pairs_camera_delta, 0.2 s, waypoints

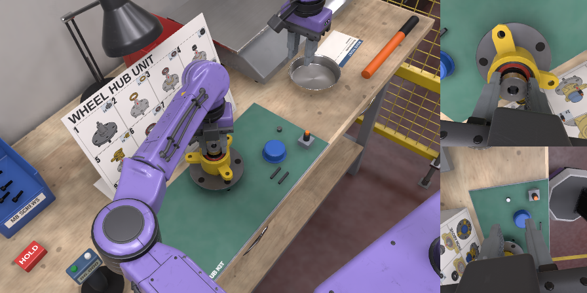R 181 -205 927, 7 60 80, 78 46 -41, 31. L -14 0 961, 7 60 80, -100 9 2, 34. Base. Camera 888, -7 -60 -80

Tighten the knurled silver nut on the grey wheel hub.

R: position x=+0 y=+0 z=+0 rotation rx=-0.1 ry=+0.1 rz=-0.1 | L: position x=+0 y=+0 z=+0 rotation rx=+2.4 ry=+20.8 rz=+27.7 grip=-34 | base forward=+0 left=+0 turn_left=+0.0
